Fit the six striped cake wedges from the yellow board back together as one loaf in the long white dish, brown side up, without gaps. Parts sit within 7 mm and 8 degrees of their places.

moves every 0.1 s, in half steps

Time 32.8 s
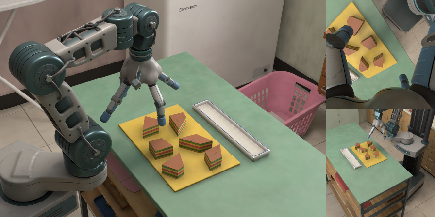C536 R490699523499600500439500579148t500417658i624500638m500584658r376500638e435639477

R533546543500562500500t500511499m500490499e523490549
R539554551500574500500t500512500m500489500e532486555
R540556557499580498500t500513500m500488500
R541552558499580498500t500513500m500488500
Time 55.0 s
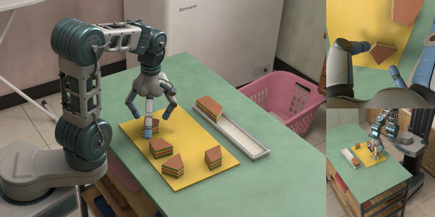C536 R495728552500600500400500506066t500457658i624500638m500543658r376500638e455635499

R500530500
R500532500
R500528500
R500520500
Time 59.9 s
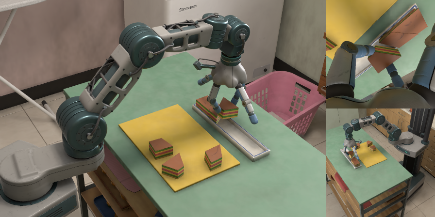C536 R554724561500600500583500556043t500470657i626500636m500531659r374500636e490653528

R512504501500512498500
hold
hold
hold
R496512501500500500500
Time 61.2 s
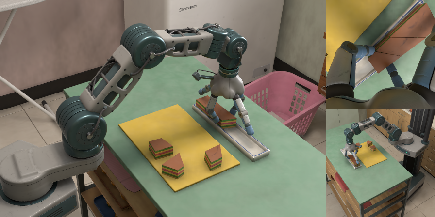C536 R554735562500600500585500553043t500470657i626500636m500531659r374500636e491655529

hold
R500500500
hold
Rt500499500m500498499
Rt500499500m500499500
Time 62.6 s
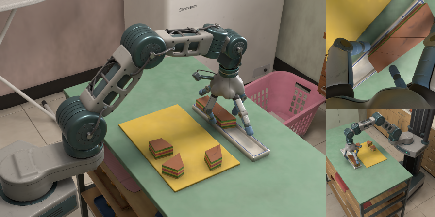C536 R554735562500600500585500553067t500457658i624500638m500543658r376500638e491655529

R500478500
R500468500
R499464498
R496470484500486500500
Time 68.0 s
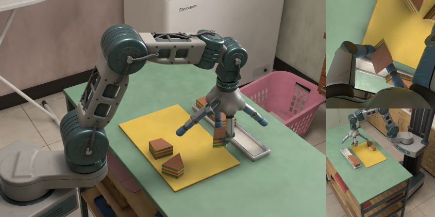C536 R548723526499600500486500599043t500469658i626500636m500531659r374500636e481642503

R525500541500556500500
R524500543500558500500
R524500543500558498500
R524498543500558498500
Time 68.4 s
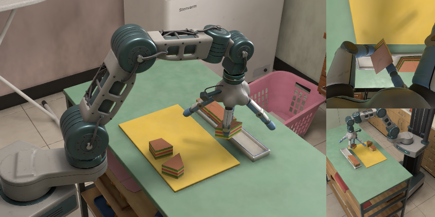C536 R553723535499600500530500596043t500469658i626500636m500531659r374500636e486646511

R524498543500558500500
R524500543500558500500
R525502541500556498500
R522504538500550498500
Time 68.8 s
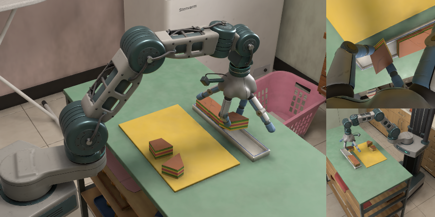C536 R558723544500600500567500574043t500469658i626500636m500531659r374500636e491651518

R521506534500544498500
R515508524500534500500
R510508517500522500500
R506504508500512498500
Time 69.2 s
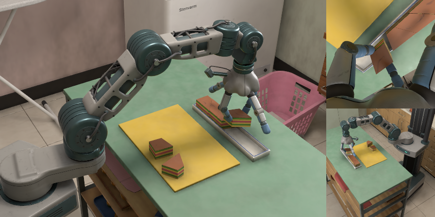C536 R562724550500600500584501554043t500469658i626500636m500531659r374500636e495656523

R501502502
hold
hold
R498514500500498500500
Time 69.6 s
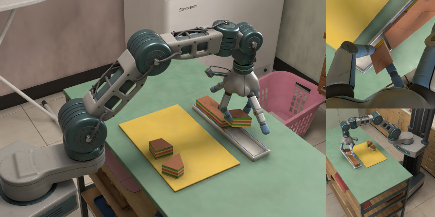C536 R562725550500600500585500552043t500469658i626500636m500531659r374500636e495656523

R496528499
R495534503500498500500
R497532505
R497528505
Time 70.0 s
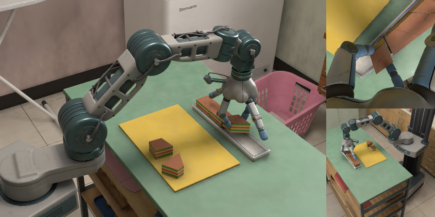C536 R561731550500600500585500553043t500469658i626500636m500531659r374500636e495656524

R497522503
R498516501
R500512502
hold
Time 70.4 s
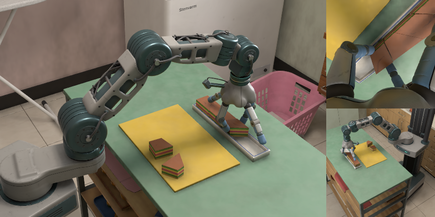C536 R561735551500600500585500553043t500469658i626500636m500531659r374500636e495657524

R500502500
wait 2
Rt500501500m500498499
R500500500t500501500m500499500
Rt500499500m500501500
R500500500t500497500m500502500
Rt500495499m500504499
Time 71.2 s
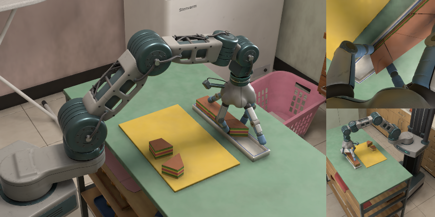C536 R561736551500600500585500553048t500466658i626500636m500533659r374500636e495657524

Rt500487499i499500501m500513498r501500501
Rt500492500m500510499
Rt500496500i498500502m500506499r502500502
R500498500
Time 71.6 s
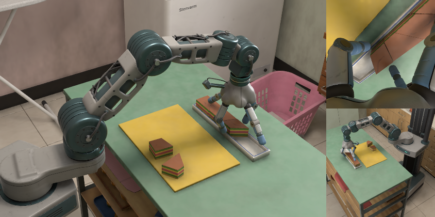C536 R561736551500600500585500553067t500457658i625500637m500543658r375500637e495657524

R500488500
R500476500
R500466500
R497464497500502500500
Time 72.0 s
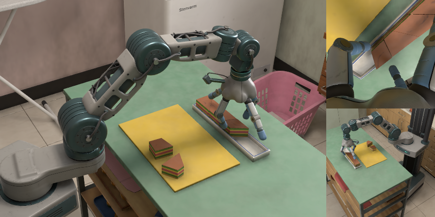C536 R561730551501600500585499553067t500457658i624500638m500543657r376500638e494656524

R485470486500512500500
R468478470500526502500
R450488451500540502500
R437496437500552500500
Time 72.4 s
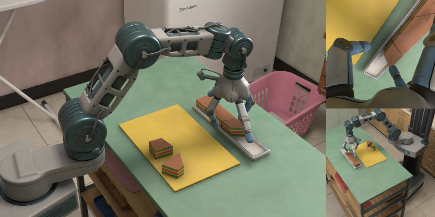C536 R553726543500600500595500532067t500457658i624500638m500543657r376500638e488649520

R427500429500560500500
R420500425500564502500e427456453
R418502422500564502500e425462455
R419502420500566502500e420470464
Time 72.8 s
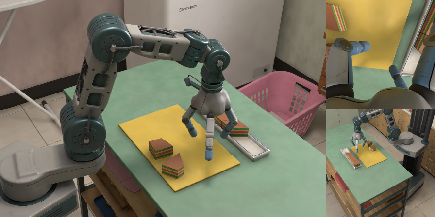C536 R536727527501600500599499485067t500457658i624500638m500543657r376500638e471639510

R418500422500566502500
R420500423500564502500
R427502429500558502500
R437502439500550502500
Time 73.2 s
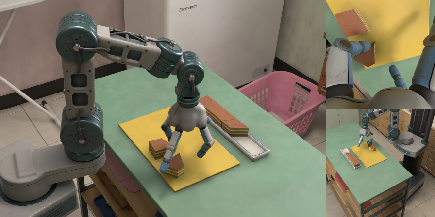C536 R519727511501600500582499442067t500457658i624500638m500543657r376500638e453635505

R452500453499538504500
R467500467499528504500
R483500484500514502500
hold
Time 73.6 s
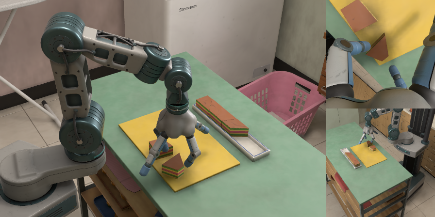C536 R513727505501600500571500429067t500457658i624500638m500543657r376500638e446635504

hold
hold
hold
R500512500
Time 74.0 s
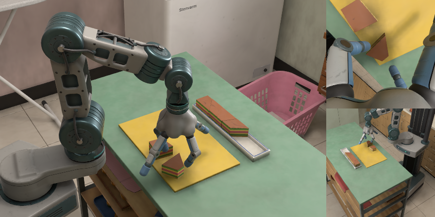C536 R513727505500600500571500429067t500457658i624500638m500543657r376500638e446635504

R500522500
R500530500
R500532502
R500528500
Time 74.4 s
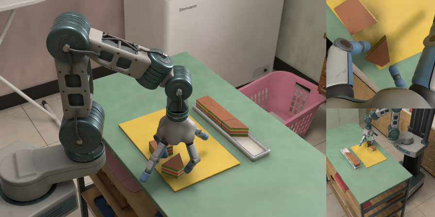C536 R513734505500600500571500429067t500457658i624500638m500543657r376500638e449635504

R500520500
R498510500
hold
R500500500
hold
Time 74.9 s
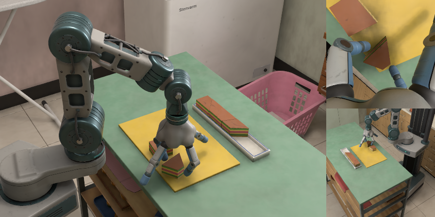C536 R513736505500600500571500429067t500457658i624500638m500543657r376500638e450635504

Rt500511500i502500498m500491501r498500498
Rt500512500m500492501
Ri502500498m500491501
Rm500491500
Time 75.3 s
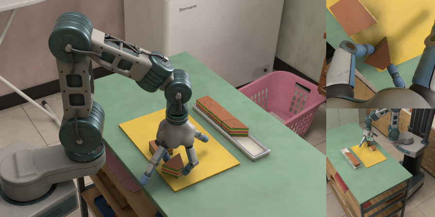C536 R513736505500600500571500429048t500468658i626500636m500535658r374500636e450635504

Rt500502500m500493499
Rm500492498
Rt500503499m500489497
Rt500505498m500486495
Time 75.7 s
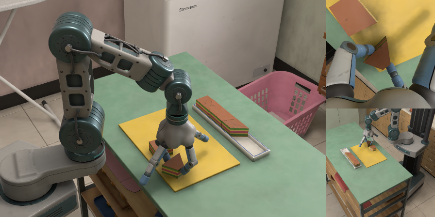C536 R513736505500600500571500429044t500468658i626500636m500531658r374500636e450635504

Rt500506497m500485494
Rt500508497m500485494
Rt500511496m500485494
hold
hold
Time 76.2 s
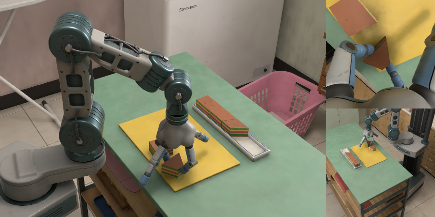C536 R513736505500600500571500429043t500468658i626500636m500529658r374500636e450635504

R500486500
R500470500
R500454500
R503446503500498500500
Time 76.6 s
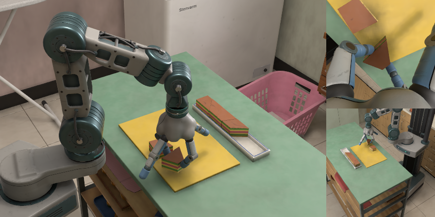C536 R513728505501600500571500430043t500468658i626500636m500529658r374500636e447635504

R518454511500488500500
R536468521500474502500
R559486535500460502500
R575496545500450500500
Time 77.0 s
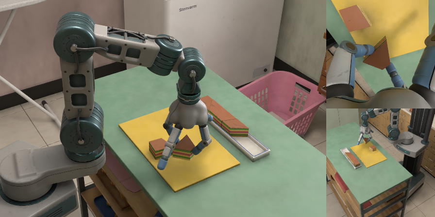C536 R523723511500600500585500448042t500468658i626500636m500529658r374500636e452635504

R586500554500442500500
R591500557500436498500
R595502558500434498500
R595502558502434499500
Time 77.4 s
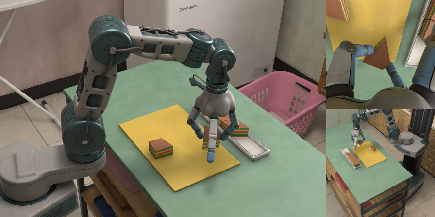C536 R542723523499600500600501493042t500468658i626500636m500529658r374500636e472639508

R595502558502434499500
R593500556500434498500
R586504552500440498500
R573508545500450498500
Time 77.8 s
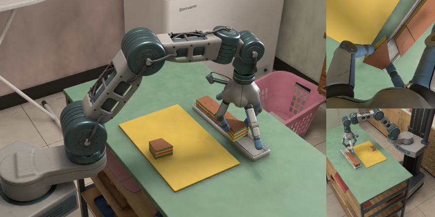C536 R561723535499600500592501538042t500468658i626500636m500529658r374500636e491650514

R556510532500462498500
R538508522501474496500
R520504511501486496500
R507500504
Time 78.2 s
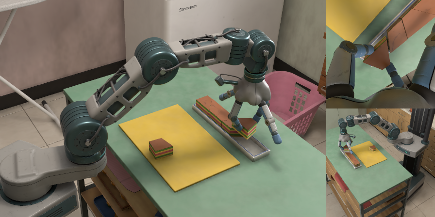C536 R568725539500600500584500554042t500468658i626500636m500529658r374500636e499659517

hold
hold
R500512502
R500526502
R499534504
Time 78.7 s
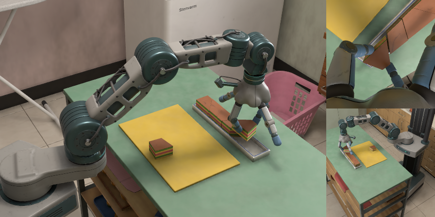C536 R568728540500600500585500553042t500468658i626500636m500529658r374500636e499659518

R497532505
R495528505
R497522503
R500518502
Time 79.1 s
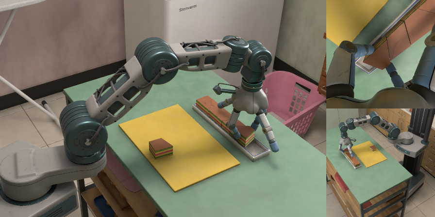C536 R568734541500600500585500553042t500468658i626500636m500529658r374500636e500659518

R500514502
hold
hold
hold
Rt500501500m500499500
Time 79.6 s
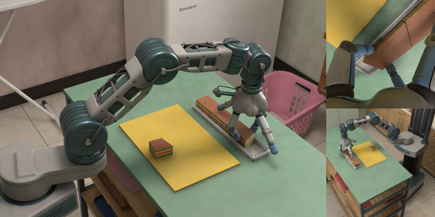C536 R568736541500600500585500553042t500468658i626500636m500529658r374500636e500660518

Rt500499500m500499500
Rt500498500m500502500
Rt500496499m500503499
Rt500490500i499500501m500512499
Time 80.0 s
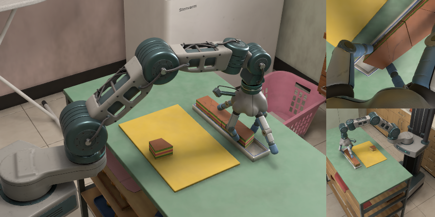C536 R568736541500600500585500553050t500464657i626500636m500533658r374500636e500660518

Rt500491500m500512499r501500501
Rt500496500i498500502m500508500
Rr502500502
R500496500
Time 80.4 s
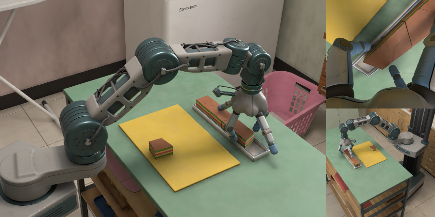C536 R568736541500600500585500553066t500457657i624500638m500543658r375500637e500660518

R500486500
R500476500
R500466500
R496464499500504502500
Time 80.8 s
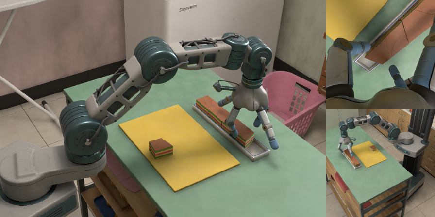C536 R568730541501600500585500553066t500457657i624500638m500543658r376500638e499659518

R479470495500516502500
R455478489500532500500
R430486485500550500500
R412496482500566500500
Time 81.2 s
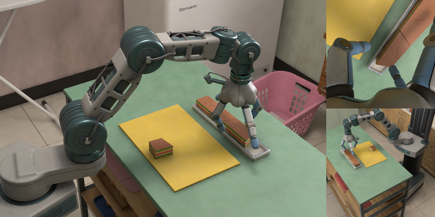C536 R556726538500600500597500526066t500457657i624500638m500543658r376500638e491650516

R398502479500576500500
R388500477501580502500
R387500474501582502500
R387502474500584502500
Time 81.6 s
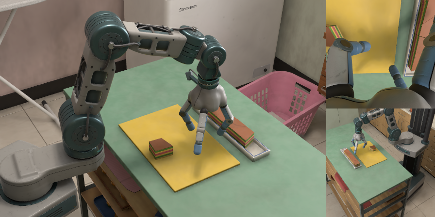C536 R533726533501600501594499466066t500457657i624500638m500543658r376500638e469639513

R386502476499584504500
R386502476499582504500e399486485
R399502477500574502500
R413500479500564502500
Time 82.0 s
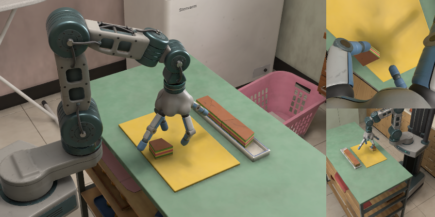C536 R510727528502600500560499420066t500457657i624500638m500543658r376500638e447635511

R433500486499548504500
R455502491499534504500
R477500494499518504500
hold
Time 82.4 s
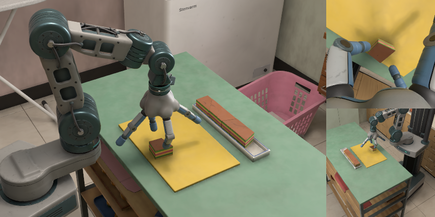C536 R502727526500600500541500409066t500457657i624500638m500543658r376500638e436636510

hold
hold
hold
R500510500
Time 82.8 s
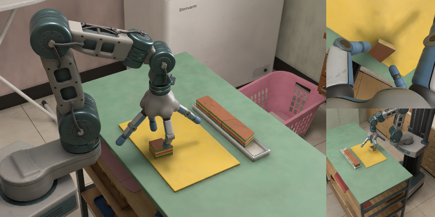C536 R502727526500600500541500409066t500457657i624500638m500543658r376500638e436636510

R500522500
R500530500
R500532500
R500528500
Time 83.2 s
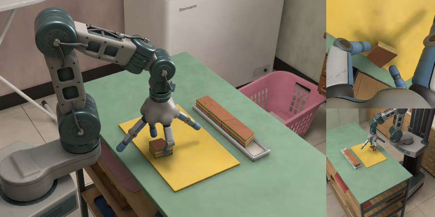C536 R502734526500600500541500409066t500457657i624500638m500543658r376500638e439636511

R500522500
hold
hold
hold
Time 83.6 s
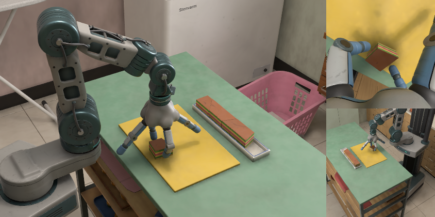C536 R502736526500600500541500409066t500457657i624500638m500543658r376500638e441636512

hold
Rt500511500i502500498m500490500r498500498
Rt500512500m500491500
Rm500490500r498500498
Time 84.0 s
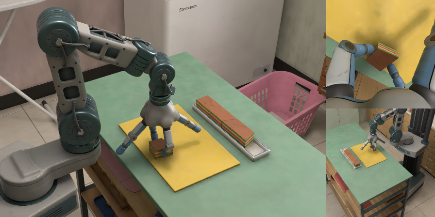C536 R502736526500600500541500409048t500467658i626500636m500535658r374500636e440636512

Rm500492500
Rt500502500
Rm500490499
Rt500504499m500487497
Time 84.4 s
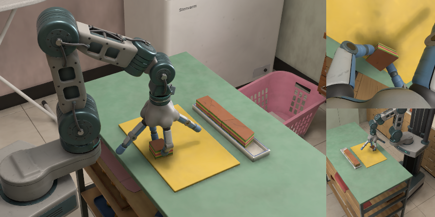C536 R502735526500600500541500409044t500468658i626500636m500531659r374500636e440636511

Rt500505499m500486496
Rt500507498m500485494
Rt500509497m500487495
Rt500511496m500488495
R500502500
R500500500
R500488500
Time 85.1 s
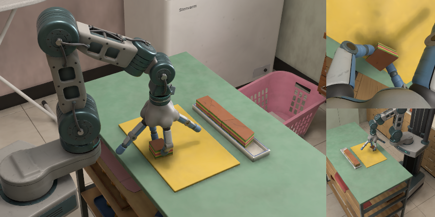C536 R502735526500600500541500409043t500468658i626500636m500530659r374500636e440636512

R500472500
R500454500
R502444500500498500500
R516454500500488500500
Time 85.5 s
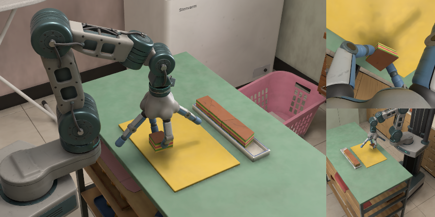C536 R502727526500600500542500409043t500469658i626500636m500531659r374500636e436636511

R537470501500476500500
R557486502500464500500
R571494503500452500500
R582500502500444500500
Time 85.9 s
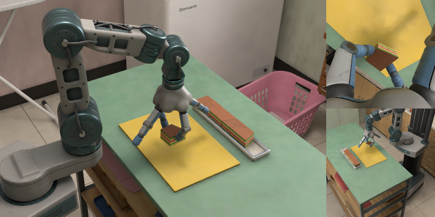C536 R513722527500600500564500423043t500469658i626500636m500531659r374500636e446635510

R590500502500442500500
R592500504500440498500
R590500504500440498500
R590500504500440498500
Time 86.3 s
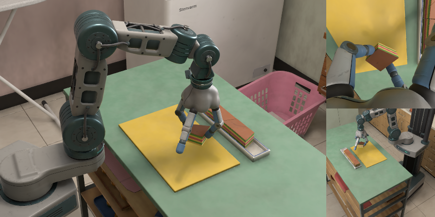C536 R532722527500600500591500459043t500469658i626500636m500531659r374500636e465637510

R592500504500440498500
R592500504500440498500
R590500502500440498500
R590500502500440498500
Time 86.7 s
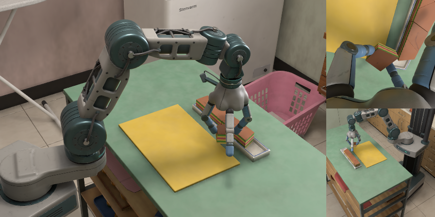C536 R552723528500600500600500503043t500469658i626500636m500531659r374500636e484644511

R590500504502440499500
R583504504500446498500
R572508501500454498500
R553508503500464498500
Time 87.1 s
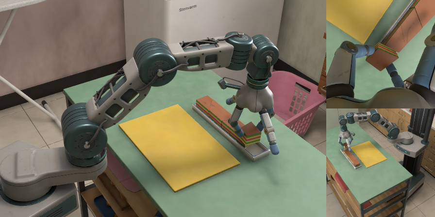C536 R570724529499600500590501543043t500469658i626500636m500531659r374500636e500658511

R537508501500476498500
R518504502500488498500
R506500501
hold
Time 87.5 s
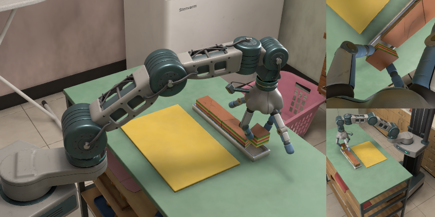C536 R575725529500600500585500553043t500469658i626500636m500531659r374500636e505664512

hold
hold
hold
R500512502
R498526501500502500500
